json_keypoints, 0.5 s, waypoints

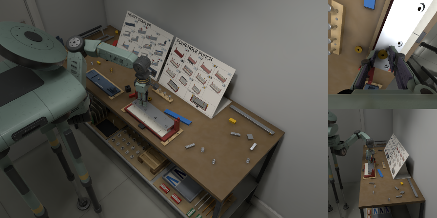R 580 -57 82, 0 0 -100, -92 -40 0, 34. Base. Camera -123 -926 1201, 48 49 -73, 71 -70 0
{"arm": {"points": [580.2, -57.8, 202.0, 604.9, -46.7, 82.1, 555.8, -68.0, 81.9]}, "base": [0.0, 0.0, 0.000]}

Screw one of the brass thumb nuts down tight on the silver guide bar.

{"arm": {"points": [579.6, -58.0, 201.6, 583.3, -30.9, 81.8, 577.1, -84.1, 81.5]}, "base": [0.1, 0.6, 0.000]}
